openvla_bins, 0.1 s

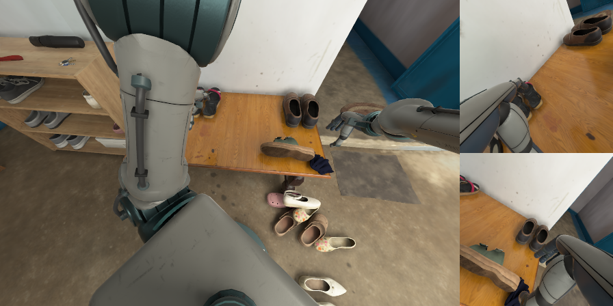R 370 -65 557, -13 50 86, 22 -83 52, 66, tips 15 7 122, 21 88 123, 4 87 123, -12 87 120, -28 88 104. L -122 -154 623, 0 53 85, -32 80 -50, 93, tips 15 37 105, 21 -130 99, 4 -132 103, -13 -133 100, -32 -124 77. Camera 1104, 0 -53 -85

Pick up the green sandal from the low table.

127 133 145 131 118 126 168 128 130 128 128 128 128 128 128 128 128 128 128 128 131 128 128 128 128 128 128 128 255 128 128 128 128 128 128 128 128 128 128 128 128 128 128 128
